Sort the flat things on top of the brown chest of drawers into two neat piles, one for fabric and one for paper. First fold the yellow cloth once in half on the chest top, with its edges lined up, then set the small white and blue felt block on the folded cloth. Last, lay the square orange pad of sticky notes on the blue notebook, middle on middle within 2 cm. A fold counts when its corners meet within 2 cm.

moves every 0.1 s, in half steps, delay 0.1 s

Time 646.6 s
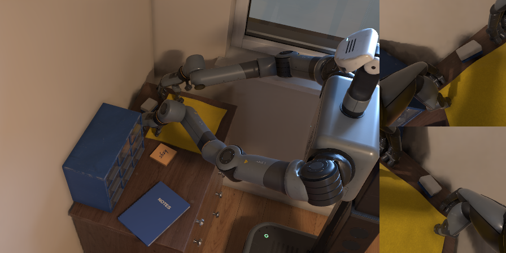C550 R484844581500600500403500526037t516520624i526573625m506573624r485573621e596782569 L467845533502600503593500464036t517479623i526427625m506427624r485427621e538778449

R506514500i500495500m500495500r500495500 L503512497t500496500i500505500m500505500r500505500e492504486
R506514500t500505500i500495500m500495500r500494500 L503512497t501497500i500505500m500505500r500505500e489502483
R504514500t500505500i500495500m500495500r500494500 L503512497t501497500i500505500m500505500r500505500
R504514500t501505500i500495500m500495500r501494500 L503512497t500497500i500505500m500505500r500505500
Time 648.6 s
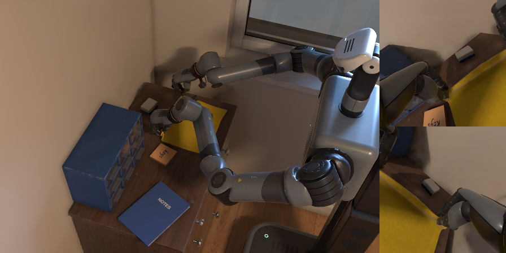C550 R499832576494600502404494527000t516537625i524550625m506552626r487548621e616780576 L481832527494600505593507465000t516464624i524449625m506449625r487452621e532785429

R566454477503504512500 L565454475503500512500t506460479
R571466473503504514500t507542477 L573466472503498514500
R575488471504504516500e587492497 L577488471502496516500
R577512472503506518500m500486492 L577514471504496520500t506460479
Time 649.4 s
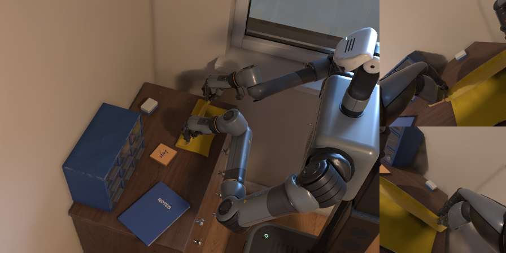C550 R527831566473596507410472533000t515538624i524551625m506552626r487548621e650784570 L509831517471595510590531468000t516462624i524448625m506448626r487452621e540797415

R517520495 L517520493
R510510498
hold
hold
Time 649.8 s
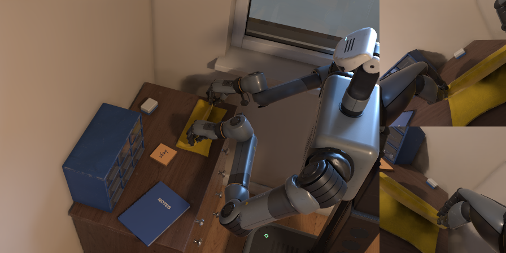C550 R529833565471595508411470533000t515538624i524551625m506552626r487548621e653785567 L511833517469595510589533469000t516462624i524448625m506448626r487452621e541798414

L500500500
hold
R500500500
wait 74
R502502499 L501502497
R507510497501500502500 L509510496501500502500
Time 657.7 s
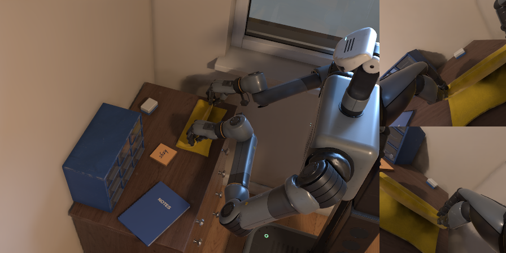C550 R529833565471595508411470533000t515538624i524551625m506552626r487548621e653786567 L511834517469595510589532469000t516462624i524448625m506448626r487452621e541798414

R515520494 L517518493e502504495
R523526493501502502500 L522526491501500502500
R527530491 L522528491502500504500
R523526493501500502500 L520526492
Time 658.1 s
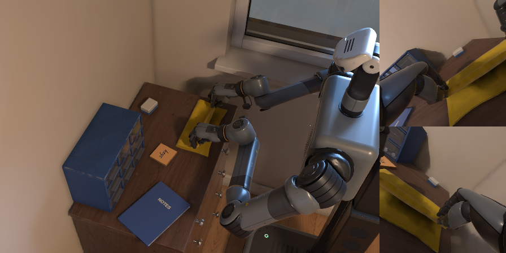C550 R532837564470595509411469534000t515538624i524551625m506552626r487548621e656788564 L514837516468594511589534469000t516462624i524448625m506448626r487452621e542799413

R515518494 L515518494
R507508497501500502500 L507510497
hold
hold
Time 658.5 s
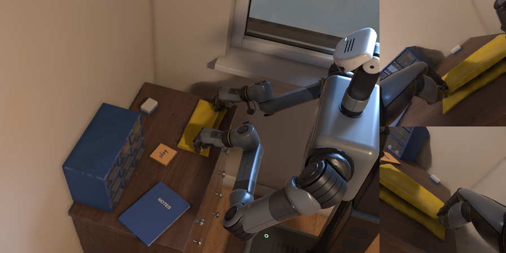C550 R535841563469595509412467534000t515538624i524551625m506552626r487548621e660790560 L518841514467594511589535469000t516462624i524448625m506448626r487452621e544801412

hold
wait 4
Rt507539480i498477489m500488493r500501500 L500498500t506464481i498524488m500513493r500499500
R500496500t504521491i499492496m500499497r499509501 L500496500t504480491i499507497m500501497r499491501
R500494500t502495499i501514501m500514499r498517501 L502494499t501506499i501487501m500486499r498481501
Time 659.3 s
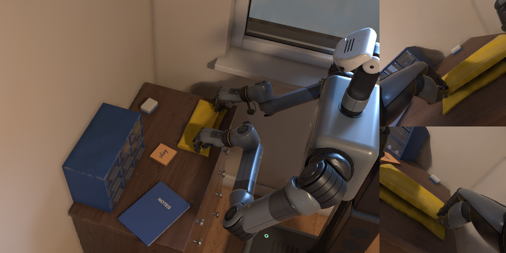C550 R535841563469595509412467534000t515538624i524551625m506553626r487548621e660790560 L517841514467594511589535469000t516462624i524448625m506447626r487451621e544801412

R500494500t501481500i502522500m500519499r498520500 L501494497t501519500i502479499m500481499r498478501
R500496500t502478500i502521499m500518499r498518499 L499496498t501522500i502479498m500482499r499486499
R500496500 L500496500t500515501m500489500r499491499
R500496500t500494499i500504499m500504500 L500496500t500505500i500496500m500496500
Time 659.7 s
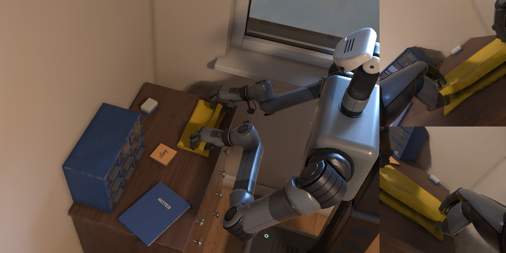C550 R535840563469595509412467534035t517521624i526573625m506573624r485571621e660789561 L517840514467594511589535469035t517479623i526427624m506428624r485430622e544800412

R500496500t499500500r500502500 L500496500
R500496500 L500496500
R501496497t500501500 L502496499
R508494494499500498500 L509496496
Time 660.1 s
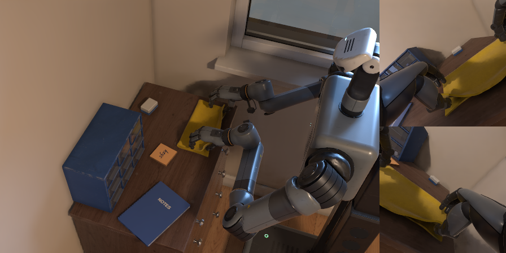C550 R535839563469595509412467534039t517519624i526575624m506575625r485574621e660789561 L518839514467594511589535469039t517481623i526426625m506426624r485426621e544800412

R517494493498500496500 L517494493499500498500
R526490489498500494500e517474510 L527490491498500494500
R531482487497500493500e519464516 L532482489497500493500
R523466493495500489500e507454532 L525466492495500487500
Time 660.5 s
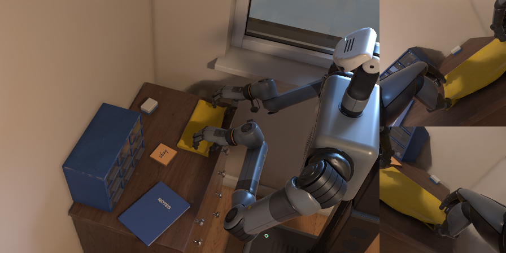C550 R540837561472596508411471534039t517519623i526575624m506575625r485574621e662786562 L522837513470595510590532469039t517481623i526426625m506426624r485426621e545801411

R512454497493500483500e489444548 L513454495493500483500e490494508
R501452497493500483500e480444547 L504454498493500483500
R497458499495500487500 L498460501495500487500
R499476498497500493500 L500476500497500493500
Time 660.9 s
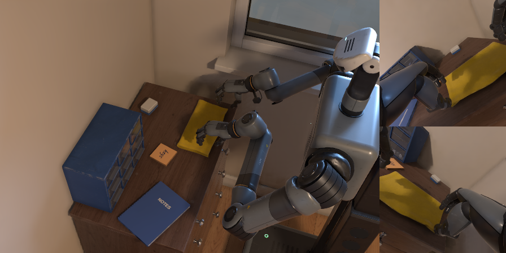C550 R543828560482598504408482535039t517519623i526575624m506575625r485574621e661775570 L525828512480598506592520468039t517481623i526426625m506426624r485426621e544800412

hold
R500498500
hold
R496500502t500496500i500503500m500503500r500504500 L497500499
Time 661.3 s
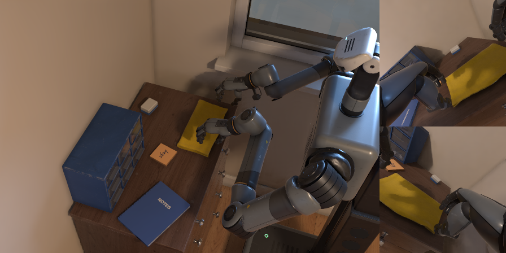C550 R543826560484599503408484535039t517519623i526575624m506575625r485574621e660772573 L525826512482598505593518468039t517481623i526426625m506426624r485426621e544800413

R479498502499502498500t500491500i501509500m500509500r499509500 L491496493
R458496502499504498500t500486500i501514500m500514500r499514500 L482490483499502498500
R437492504498506496500 L473488477498504496500
R422492506498506496500 L464486470498504494500
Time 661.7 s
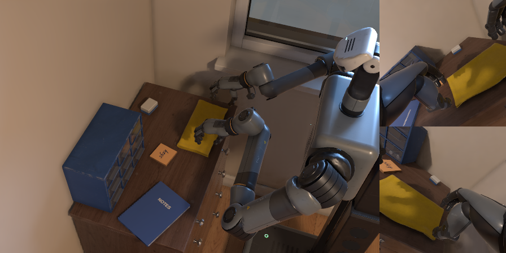C550 R534825561486599503408486538064t517507623i527587625m506587625r484587621e651776575 L522825509484599505593517466039t517481623i526426625m506426624r485426621e542799410

R412490506500508494500 L460482467500504494500
R407490506500508494500 L461480464500504494500
R405490507498508496500 L459480463498504494500e484482461
R404494507498508496500 L459482463498504496500e484480461
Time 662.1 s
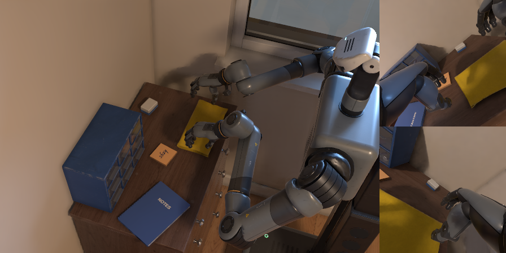C550 R517824562490599503410490542068t517505623i527589624m506589625r484589621e634782576 L514821502488599504592513464039t517481623i526426625m506426624r485426621e541797403

R404498507498508496500 L459484463498504496500
R404502507498508496500 L459486463498504494500
R406506508498510496500 L459488463498504494500
R406508508498510496500e404494472 L460490465498506494500
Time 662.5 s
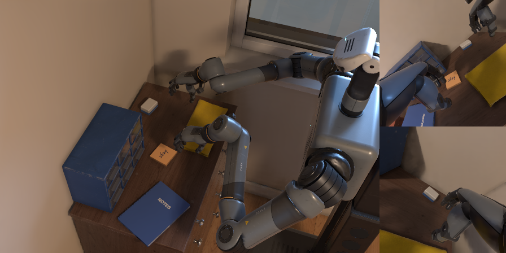C550 R495824563495600502413494548068t517505623i527589624m506589625r484589621e611786572 L505818493492600503591509461039t517481623i526426625m506426624r485426621e538793395

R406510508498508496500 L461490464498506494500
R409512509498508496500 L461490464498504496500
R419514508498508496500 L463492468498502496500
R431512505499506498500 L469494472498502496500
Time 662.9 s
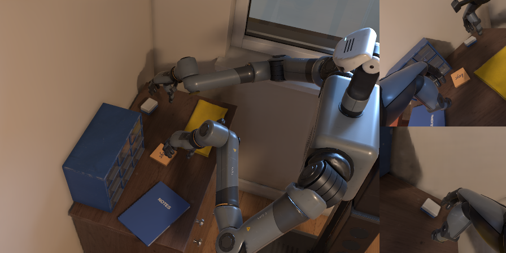C550 R473827565500600500416500554068t517505623i527589624m506589625r484589621e584782561 L496816485496600502590505457039t517481623i526426625m506426624r485426621e537789386

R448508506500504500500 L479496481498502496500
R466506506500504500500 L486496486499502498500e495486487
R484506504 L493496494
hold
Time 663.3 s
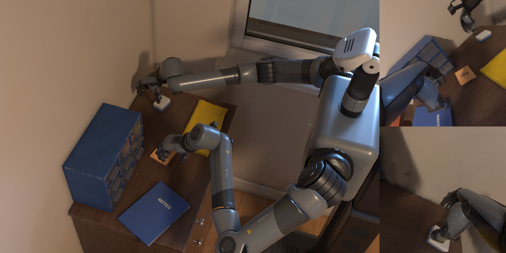C550 R465828566501600500417501556068t517505623i527589624m506589625r484589621e575779555 L492815481498600501589503455039t517481623i526426625m506426624r485426621e536786384

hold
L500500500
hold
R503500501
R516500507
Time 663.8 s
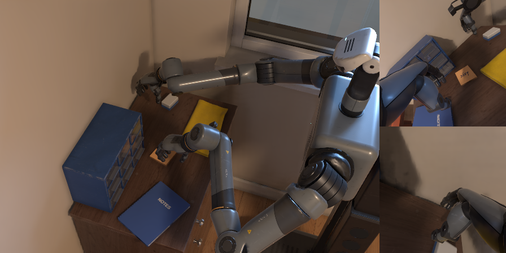C550 R465828566500600500417500556068t517505623i527589624m506589625r484589621e576779555 L492815481498600501590503455039t517481623i526426625m506426624r485426621e536786384

R536500513
R553500519
R563500522
R563500522
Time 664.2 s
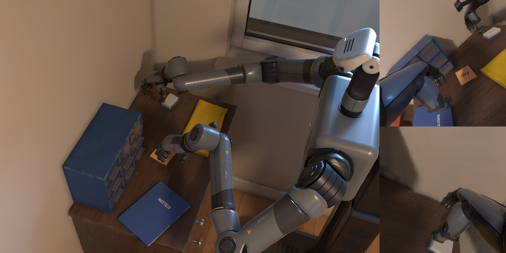C550 R472828568500600500417500556068t517505623i527589624m506589625r484589621e583782560 L492815481498600501590503456039t517481623i526426625m506426624r485426621e536786383

R558500519e558504535
R545500516
R531500511
R515500505
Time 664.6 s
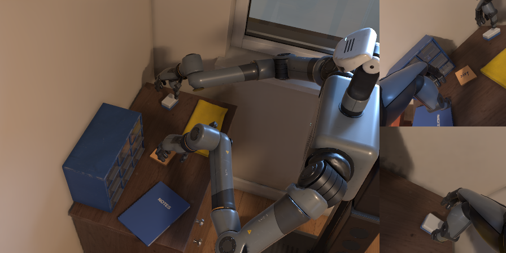C550 R485828573500600500417500556068t517505623i527589624m506589625r484589621e596784568 L492815481498600501590503456039t517481623i526426625m506426624r485426621e536787384

R504500500
hold
hold
R500516500
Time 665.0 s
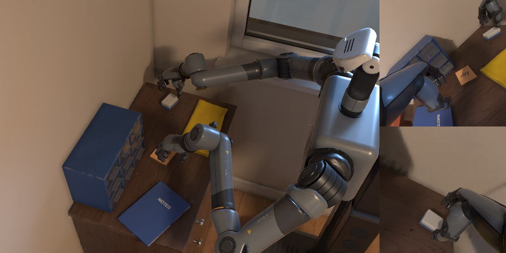C550 R486828573500600500417500556068t517505623i527589624m506589625r484589621e597784568 L492815481498600501590503456039t517481623i526426625m506426624r485426621e536787384

R500536500
R500548500
R500552500
R500544500
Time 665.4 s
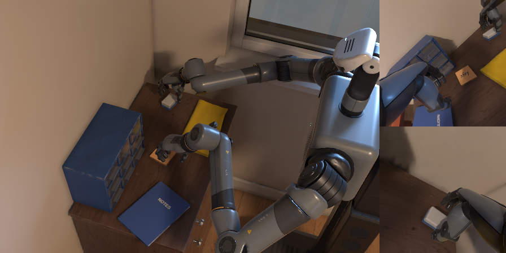C550 R486838573501600500417501556068t517505623i527589624m506589625r484589621e597787566 L492815481497600501590503456039t517481623i526426625m506426624r485426621e536787384

R500530500
R500516500
hold
hold
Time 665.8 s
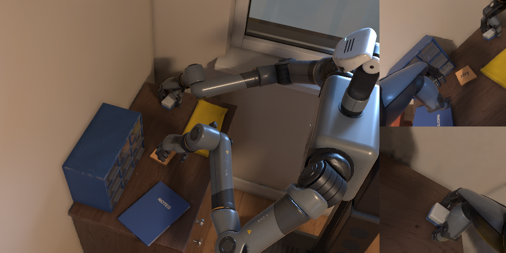C550 R486842573500600500417500556068t517505623i527589624m506589625r484589621e597788565 L492815481497600501590503456039t517481623i526426625m506426624r485426621e536787384

hold
Rt500507500i499493500m500494500r500495500
Rt500513500i499488500m500489500r501489500
Rt500513500i499487500m500488500r501488500
Rt500511500i499488500m500488500r501488500
Rt500499500i500499500m500499500r501494500
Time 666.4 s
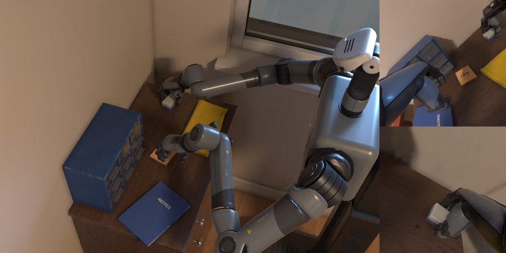C550 R486842573500600500417500556044t517517623i526577625m506578625r485578621e597788565 L492815481498600501590503456039t517481623i526426625m506426624r485426621e536787384

Rt500505500i500499500m500501500r500499500
Rt501512498i500496499m500500499r500499500
Rt501515498i499493499m500497499r500497499
hold
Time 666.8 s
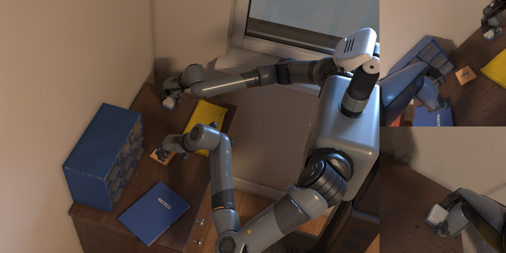C550 R486842573500600500417500556042t517518624i526576625m506577625r485576621e597788565 L492815481497600501590503456039t517481623i526426625m506426624r485426621e536787384

Rt500515497i499489498m500494499
hold
hold
R500486500t501516497
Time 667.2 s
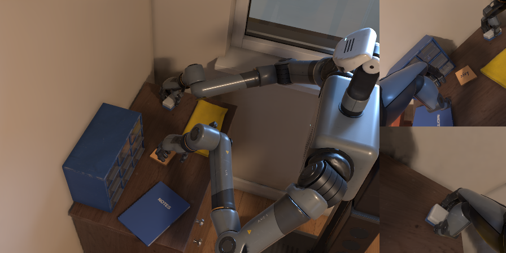C550 R486842573500600500417500556040t517518623i526575624m506575624r485575621e597788565 L492815481497600501590503456039t517481623i526426625m506426624r485426621e536787384

R501470497
R504454494
R511446489
R530452473500494500500e529488523
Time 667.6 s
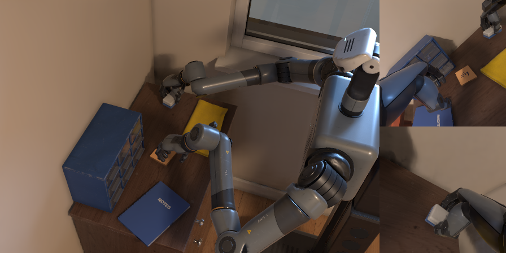C550 R486836573500600500417500556040t517518623i526574624m506575624r485575621e597787566 L492815481498600501590503456039t517481623i526426625m506426624r485426621e536787384

R552464453500488500500
R564478441500486500500
R569488437500486500500
R570496434499484498500
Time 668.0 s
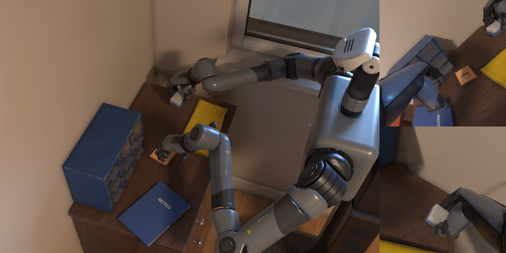C550 R498827562499600500413499549040t517518623i526574624m506575624r485575621e610786571 L492815481498600501590503456039t517481623i526426625m506426624r485426621e536787384

R568502435499484498500
R570506434499484498500e555500508
R567510438499486498500e552498505
R556526447499488498500e542504498
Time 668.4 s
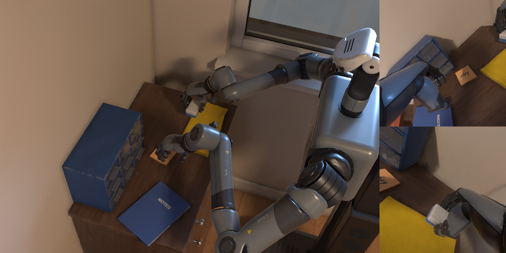C550 R514828548499600500408499539040t517518623i526574624m506575624r485575621e622787573 L492815481498600501590503456039t517481623i526426625m506426624r485426621e537786384

R540540462499492498500
R521544478
R506542493
R500532500
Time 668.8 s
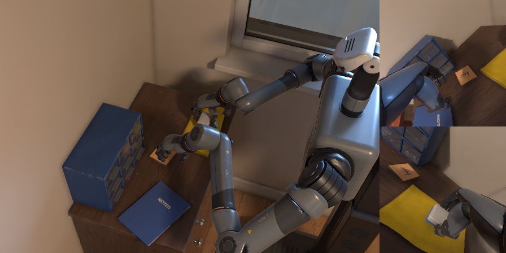C550 R521835541500600500406500534040t517518623i526574624m506575624r485575621e627789571 L492815481498600501590503456039t517481623i526426625m506426624r485426621e537786384

R501520502
hold
hold
hold
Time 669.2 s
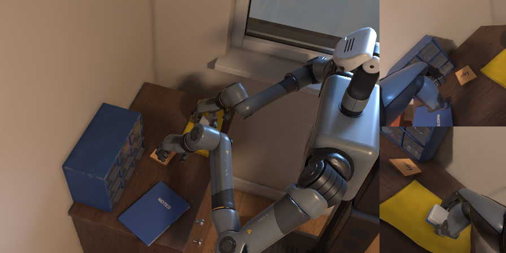C550 R521839541500600500406500534040t517518623i526574624m506575624r485575621e627790570 L492815481497600501590503456039t517481623i526426625m506426624r485426621e537786384

hold
Rt501508499i500496500m500498500r500499500
Rt500501500i500499500m500499500r500499500
Rt500499500i500501500m500501500r500501500
Rt500499500i500501500m500502500r500502500
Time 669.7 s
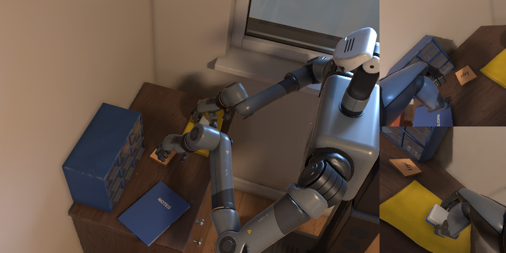C550 R521839541500600500406500534043t517516624i526575625m506576625r485576621e627790570 L492815481497600501590503456039t517481623i526426625m506426624r485426621e537786384

Rt500498500i500502500m500503500r500503500
Rt500498500i500503500m500503500r500503500
Rt500492500i501508500m500508500r499508500
Rt500493500
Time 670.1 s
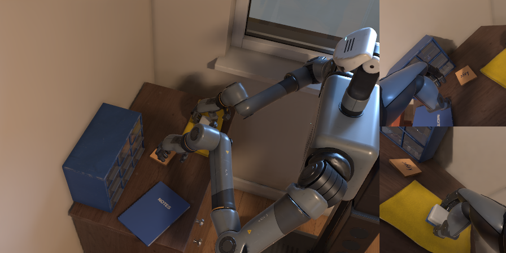C550 R521839541500600500406500534051t517513624i527580625m506580625r484580621e627790570 L492815481497600501590503456039t517481623i526426625m506426624r485426621e537786384

hold
Ri500502500
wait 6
R500494500
R500484500
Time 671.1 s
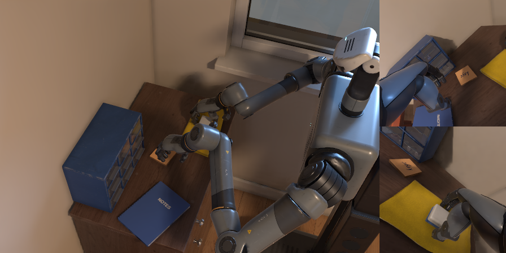C550 R521839541500600500406500534061t517508624i527585625m506585625r484585621e627790570 L492815481497600501590503456039t517481623i526426625m506426624r485426621e537786384

R500468500
R500454500
R502446499
R502446499
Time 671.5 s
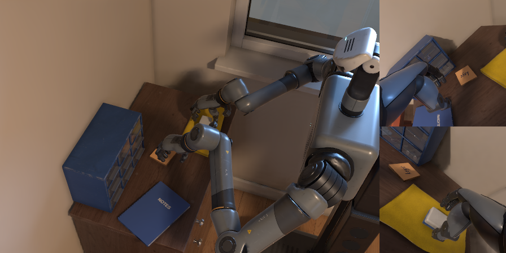C550 R521831541500600500406500534061t517508624i527585625m506585625r484585621e626788572 L492815481497600501590503456039t517481623i526426625m506426624r485426621e537786384

R499458498
Re495490509
R500496500
hold
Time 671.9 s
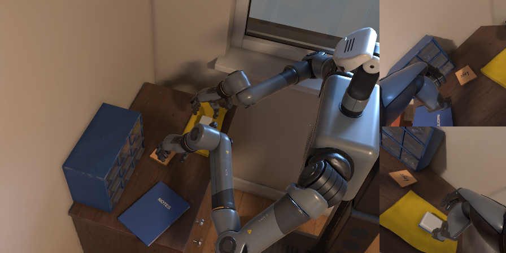C550 R521824541500600500406500534061t517508624i527585625m506585625r484585621e625786573 L492815481497600501590503456039t517481623i526426625m506426624r485426621e537786384

hold
R501488508 L498508516500502500500t500506500i501494500m500494500r499494500
R503476518 L495516535t500511500i501489500m500489500r499488500
R504468526 L491526551500504500500t500516500i501484500m500484500r499485500
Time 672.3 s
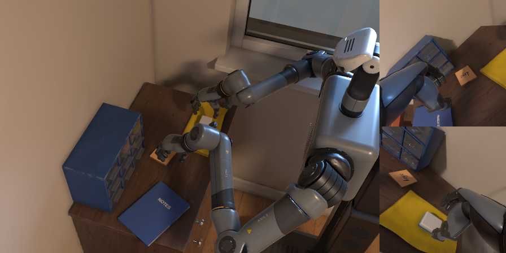C550 R521823542500600500406500534061t517508624i527585625m506585625r484585621e625785574 L492816483498600502589503455041t517482623i526424625m506424624r485425621e536787385

R504460535 L490532560500504500500t500517500i502483500m500483500r498483500
R505456539500502500500 L487538568500504500500t500516500i502483500m500483500r498483499
R507454543 L485540569500506500500t500514499i501490500m500487500
R507462543500502500500 L486538560500506500500i501494499m500492500r499492499
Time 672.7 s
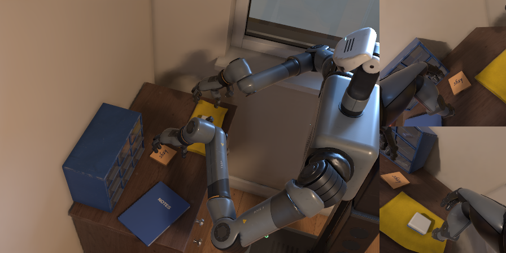C550 R522814550500600500406500535061t517508624i527585625m506585625r484585621e628779578 L489824497498600501588502452088t517505624i528400625m506401625r483401621e533789400

R506470536500502500500 L486534549501506502500
R504478526 L489528537r500498500
R503486518 L491520525
R502494510500502500500 L495510513
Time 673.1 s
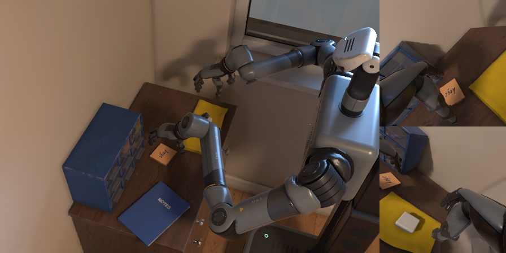C550 R523808557500600500407500536061t517508624i527585625m506585625r484585621e631775580 L486831507498600501586502449096t517511622i529398625m506396625r482396621e533789408

hold
R500498500
hold
L500502500500502500500
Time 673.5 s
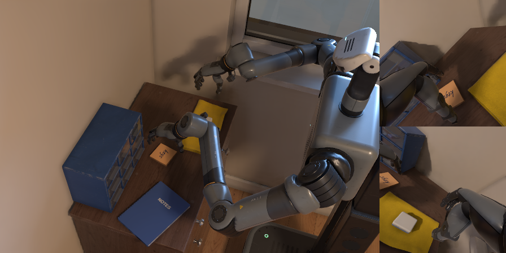C550 R523807558500600500407500537061t517508624i527585625m506585625r484585621e631775580 L486832508498600501586503449096t517511622i529398625m506396625r482396621e533790408

L497518503498502501500
L493534505496500502500
L492548506495498504500
L493554505
